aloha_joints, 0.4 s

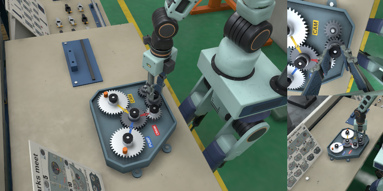R joints -12 9 -20 145 6 26 -127, 299 -32 101, 0 0 -100, -91 -41 1, 31. Torso joints 405. Base. Camera 605 551 828, -27 -60 -75, -94 34 7
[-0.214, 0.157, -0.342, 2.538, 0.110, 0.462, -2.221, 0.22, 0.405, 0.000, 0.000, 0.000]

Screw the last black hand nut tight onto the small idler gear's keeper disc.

[-0.214, 0.157, -0.342, 2.538, 0.110, 0.462, -2.221, 0.33, 0.405, 0.000, 0.000, 0.000]
